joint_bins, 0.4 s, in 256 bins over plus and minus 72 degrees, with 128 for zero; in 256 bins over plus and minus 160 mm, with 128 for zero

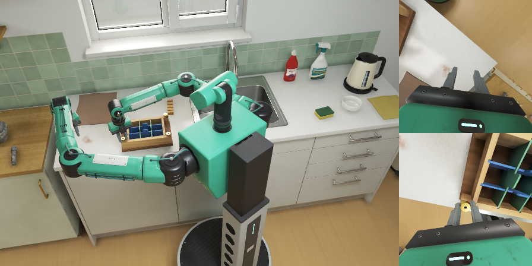R joints 96 -17 -101 58 -79 81 -100, 575 235 88, 1 1 -100, -11 -99 -1, 24. L joints 95 50 -90 70 92 -94 -163, 699 445 147, 0 0 -100, 4 100 0, 40. Torso joints 660. Base. Camera -728 727 1408, 57 -44 -70, -63 -78 -2

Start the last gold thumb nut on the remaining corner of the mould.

128 128 127 128 128 127 140 0 128 128 128 128 128 128 128 94 128 128 128 128
